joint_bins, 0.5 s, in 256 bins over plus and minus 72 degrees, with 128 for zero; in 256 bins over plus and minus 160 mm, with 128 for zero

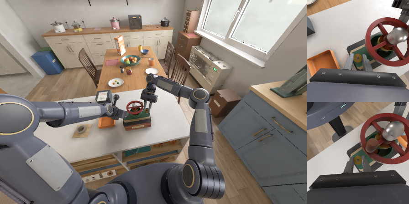R joints 17 69 60 62 -41 99 -107, 508 -70 140, -47 30 -83, 54 84 0, 24. L joints -20 29 -11 114 -2 10 -24, 511 87 142, 47 -30 -83, -55 -84 0, 26. Torso joints 506. Base. Camera 52 -18 719, 66 -15 -73, -22 -98 0

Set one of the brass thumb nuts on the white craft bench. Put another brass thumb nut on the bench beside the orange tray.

150 119 127 148 133 104 148 33 158 119 144 145 127 118 111 40 128 128 128 128
